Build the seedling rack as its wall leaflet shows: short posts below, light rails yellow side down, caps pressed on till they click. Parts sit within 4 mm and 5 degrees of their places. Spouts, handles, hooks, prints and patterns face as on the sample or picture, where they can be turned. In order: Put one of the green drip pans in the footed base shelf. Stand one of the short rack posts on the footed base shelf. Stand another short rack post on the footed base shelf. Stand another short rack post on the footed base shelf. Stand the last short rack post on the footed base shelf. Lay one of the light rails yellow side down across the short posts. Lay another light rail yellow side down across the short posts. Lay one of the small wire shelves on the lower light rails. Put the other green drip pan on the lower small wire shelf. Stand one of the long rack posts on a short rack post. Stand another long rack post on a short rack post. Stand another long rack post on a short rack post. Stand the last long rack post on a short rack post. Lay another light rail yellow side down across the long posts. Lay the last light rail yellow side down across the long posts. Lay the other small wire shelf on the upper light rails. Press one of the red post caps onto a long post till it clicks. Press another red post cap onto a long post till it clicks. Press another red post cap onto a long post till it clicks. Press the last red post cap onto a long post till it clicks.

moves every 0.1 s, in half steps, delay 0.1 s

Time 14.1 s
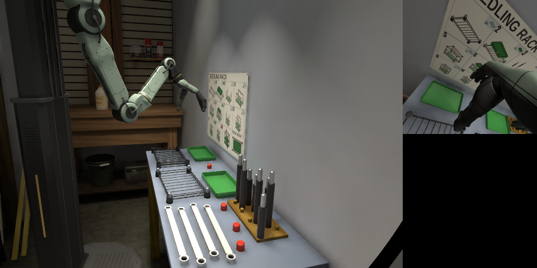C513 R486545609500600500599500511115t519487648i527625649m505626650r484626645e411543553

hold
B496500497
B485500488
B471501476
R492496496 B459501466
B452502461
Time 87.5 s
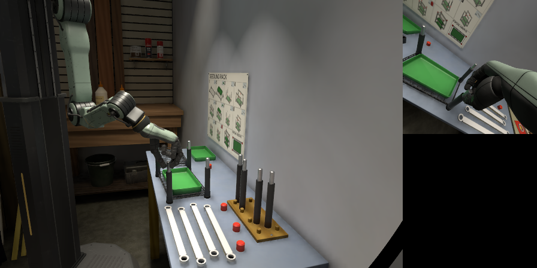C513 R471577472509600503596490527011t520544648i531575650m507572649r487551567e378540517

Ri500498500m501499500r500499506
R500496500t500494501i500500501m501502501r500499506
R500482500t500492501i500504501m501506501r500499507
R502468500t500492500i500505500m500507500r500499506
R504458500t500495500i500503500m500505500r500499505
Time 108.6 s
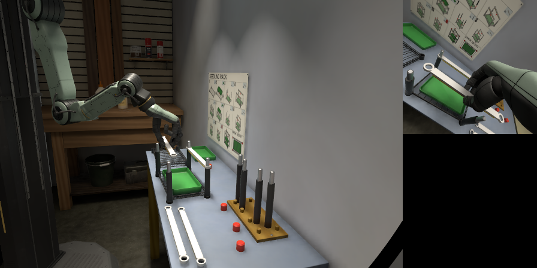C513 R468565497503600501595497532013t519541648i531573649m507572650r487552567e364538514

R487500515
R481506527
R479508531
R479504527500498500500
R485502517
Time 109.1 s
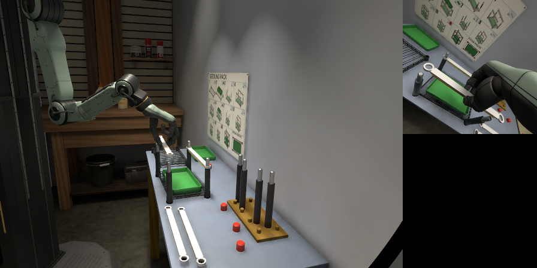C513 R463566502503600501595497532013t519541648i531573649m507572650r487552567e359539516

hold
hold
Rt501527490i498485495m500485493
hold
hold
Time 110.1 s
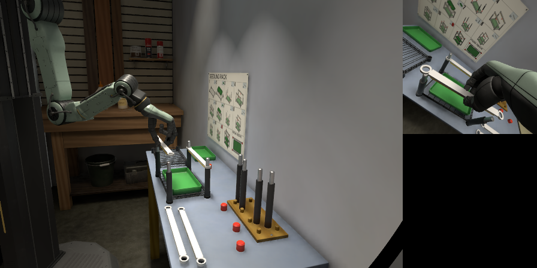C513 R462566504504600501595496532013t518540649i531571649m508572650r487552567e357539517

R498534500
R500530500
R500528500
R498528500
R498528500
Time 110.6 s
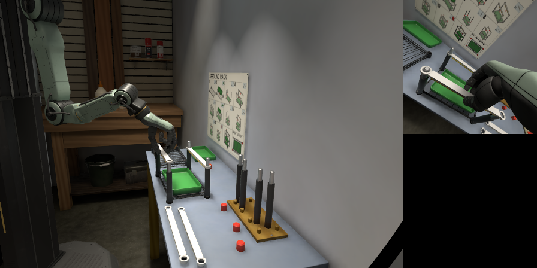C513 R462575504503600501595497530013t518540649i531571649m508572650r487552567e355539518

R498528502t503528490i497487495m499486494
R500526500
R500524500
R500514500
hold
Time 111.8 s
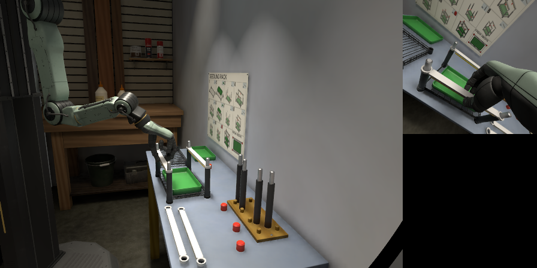C513 R462582504503600501595496530017t518537649i530573650m508574650r487552567e353539519

Rt500496500i500505500m500505500r500500501
Rt501495500i500506500r500498505
Rt501496500r500499506
Rt501499500i501501500r500499506
Rr500499506
Rr500498505
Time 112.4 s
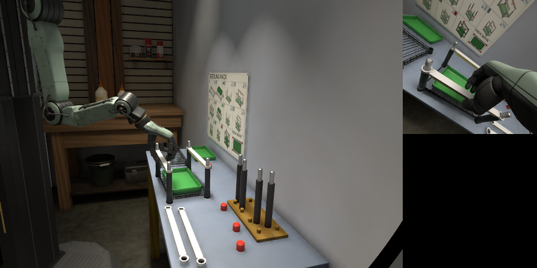C513 R462582504503600501595496530027t519533648i531579650m508579650r487551574e353539519

Rr500498505
hold
Rm500499499
R500492500
R500476500
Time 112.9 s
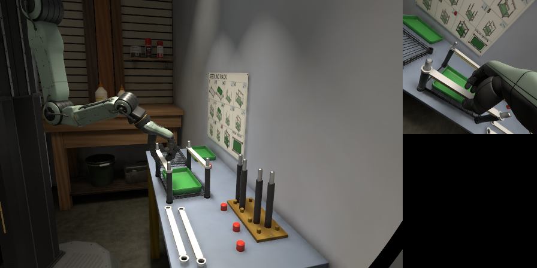C513 R462582504503600501595496530026t519534648i531578650m508578650r487548580e353539519

R500466500
R500466500
R500476500
R500488500
hold
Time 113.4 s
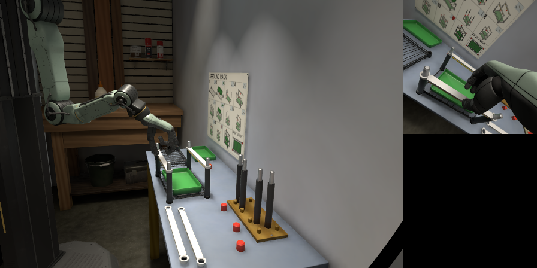C513 R462575504504600501595496530025t519534648i531578650m508578649r487548580e354539518

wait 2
Rt500496501i499507502m499496498
Rt500482503i497521504m498482484
Rt501469502i496535502m499474461
Rt501460498i492533498m500479453
Rt501470496i492525495m501493463
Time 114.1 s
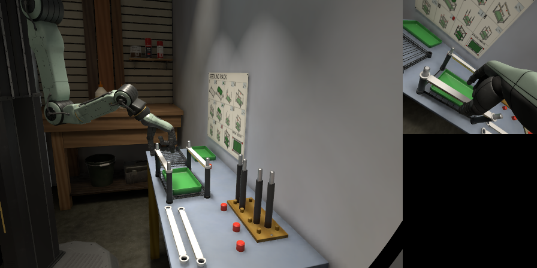C513 R462575504504600501595496530043t519517651i529600654m506559631r487548580e354539518

Ri493513496m501499481
hold
Rm500501495
hold
Rm500501497
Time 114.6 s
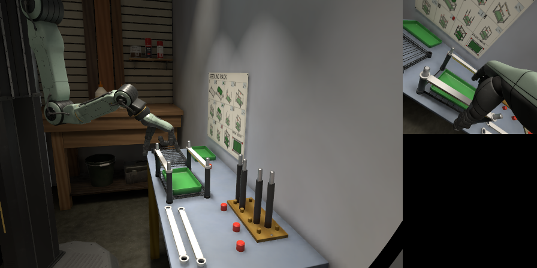C513 R462575504504600501595496530081t520488647i520623649m508552591r487548580e354539518

hold
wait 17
R495494512500506500500t500507501i500498500
R487488527500512500500t500510501i500494501
R480480547502520500500t500512501i500492501
R473476563504526500500t500511500i500493499
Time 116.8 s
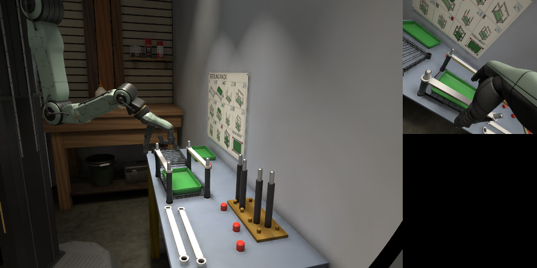C513 R461573506503600501597496526072t520493648i520617651m508552590r487548580e352539520

R471474573504530498500t500511500i500497498
R471476577504532500500t500510500
R475482577504532500500t500510496i500497499
R481490575504532500500t500511488i499493500
R487498575504532500500t501510484i500490496
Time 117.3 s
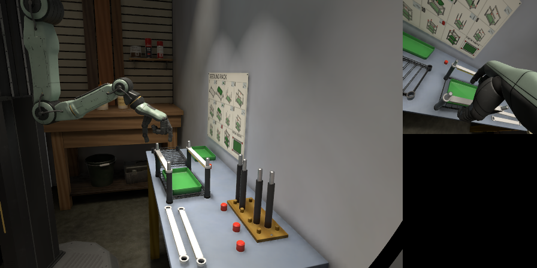C513 R453567526504600502600496498051t520510648i520609650m508552590r487548580e339539522

R491506574504532500500t501506487i500489490
R495516574506532500500t502506491i502490485
R499524574506532498500t501506495i502491484
R503532576504534498500i502492490
R503538576504534500500t500507498i500497502m500500499r500500499
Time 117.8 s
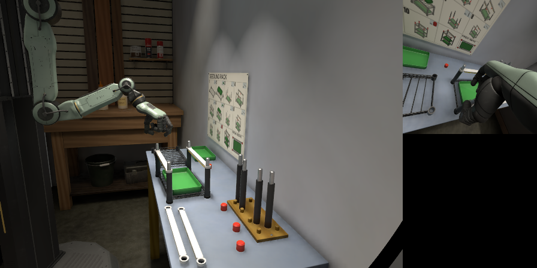C513 R451570547507600504594495467029t522524630i521591635m508552590r487548580e341539519

R503544574506534500500t500497500i500501500m500501500r500500501
R505548574506534500500t500499500i500499498m500501500r500500501
R505550574506534500500t500499500i501499496m500500501r500500501
R505554572504534500500t500501500i500502500
R507556572504534500500t501507498i501495498m500499498r500500497
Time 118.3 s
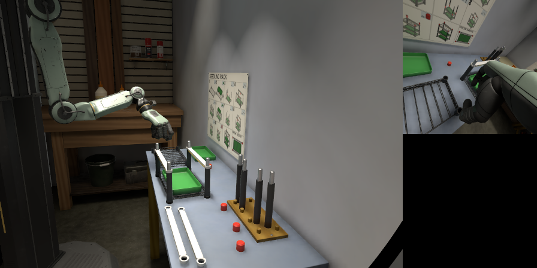C513 R452582567509599505578496438025t522526629i522587630m508553590r487548580e353539527

R507558572506534500500t500500501i500498500m500500499r500500499
R507556568506532500500t500503500i500496499m500500499r500500499
R507552562504530500500t500497501i500501501m500500501r500500501
R505550558504528500500t500498500
R504546552504526500500
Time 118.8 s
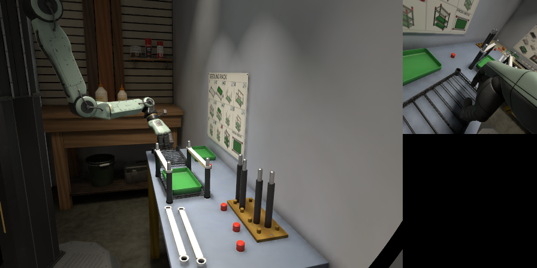C513 R454598586512599505555497417020t522529629i523585630m508552589r487548579e368535544

R504542546504522502500
R504532538504518502500
R501522528502514500500
R501512514
hold
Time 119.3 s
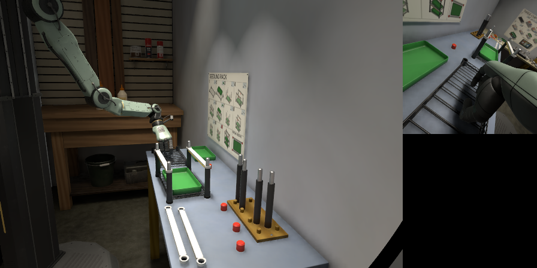C513 R456608597513599505538499408023t522527629i523585630m508552589r487548579e379526560

hold
R500500498
hold
hold
R502510500
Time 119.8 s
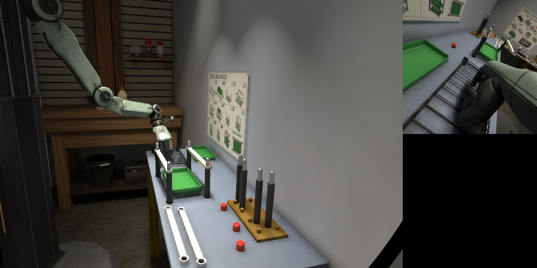C513 R456609598513599505537500407023t522527629i523585630m508552589r487548579e379526561

R502518500
R502520500
R502518500502502500500
hold
hold
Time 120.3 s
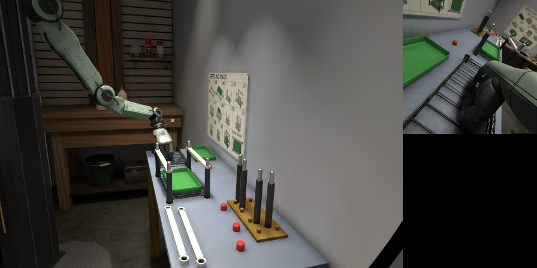C513 R456613598513599506536500407023t522527628i523585630m508552589r487548579e381524562

R498502498
Ri499501500
Rt500501500i500498500
Rt500505500i500495500
hold
Ri501495500
Ri501495500
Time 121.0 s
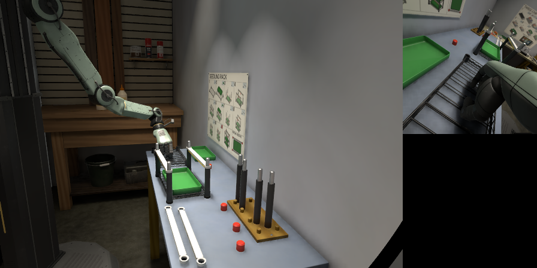C513 R456613598513599506536501407017t522531628i523581630m508552589r487548579e381524562

Rt500502500i501495500
Rt500502500i501495500
Rt500498500i500498500
Rt500502499i500497499m500500499r500500499
Rt500503499m500500497r500500497
Rt500505499i500497499m500500496
Ri500496498m500500496r500500497
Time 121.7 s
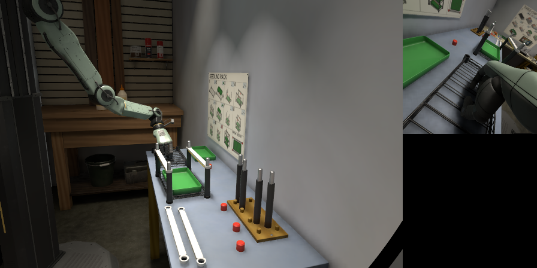C513 R456613598513599505536500407013t522532629i524577630m508552588r487548578e381524562

Rt500504498i501495498m500500496r500501497
Rm500500497r500501497
hold
Rt500504498m500500498r500501498
R500500500
Rt500505498i501493498m500501498r500501498
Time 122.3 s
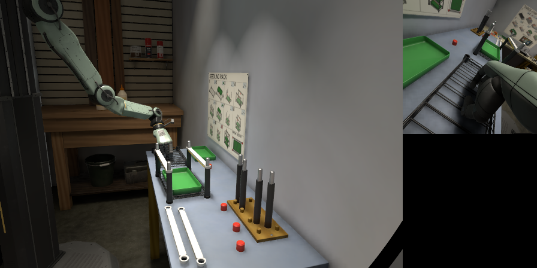C513 R456613598513599506536500407012t523533629i524577630m508552582r487550573e381524562

R502498500
Rt500507497i501492497m500501497r500500498
R500496500
Rt501508496i502491496m500500497r500501497
R500496500
hold
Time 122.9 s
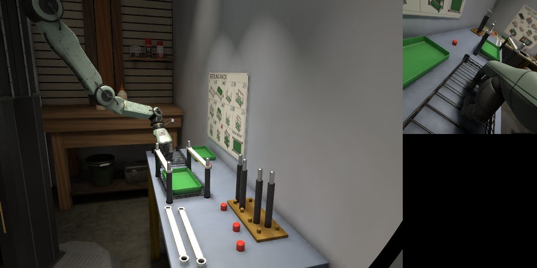C513 R456613598513599505536500407013t522533629i523577631m508554578r487551570e381525562

R500494500
Ri501491496m500501499r500500499
R500496500
hold
hold
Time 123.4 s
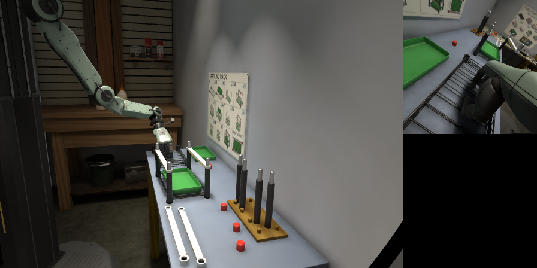C513 R456612598513599505536500407013t523533629i524577631m508554576r487551568e381525562

hold
R500482498
R500462498
R500436494500498500500
R499416488
R501404478
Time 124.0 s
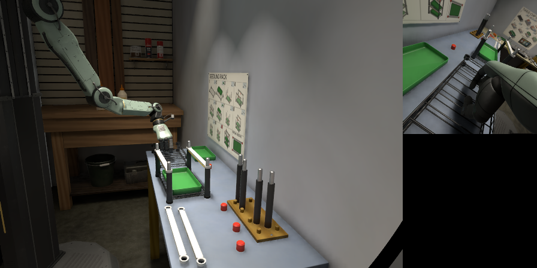C513 R456604598513599506537500407013t523533629i523577631m508554576r487551567e378527559

R503402470
R506402460498498500500
R508406450
R511416437
R515426427500498500500
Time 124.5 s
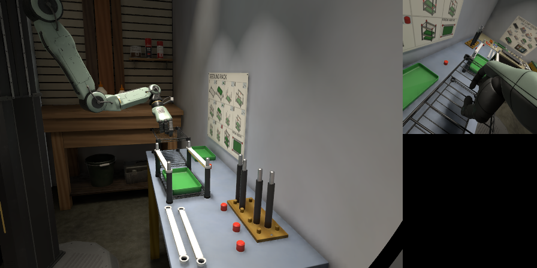C513 R457578589513599506538500408013t523533629i523577631m508554576r487551567e374531551

R518442417
R524460407
R528476401498500500500
R527486397
R529494397
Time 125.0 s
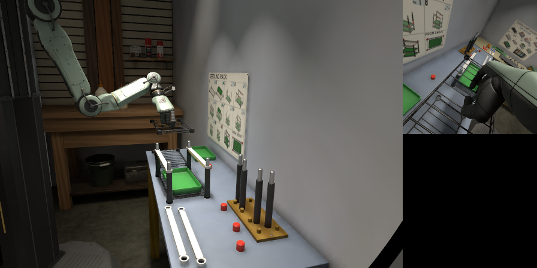C513 R462564568513599507539501408013t523533629i523577631m508554576r487551567e373534541

R529502395
R529508395498498498500
R531510396
R531512396
R531514396
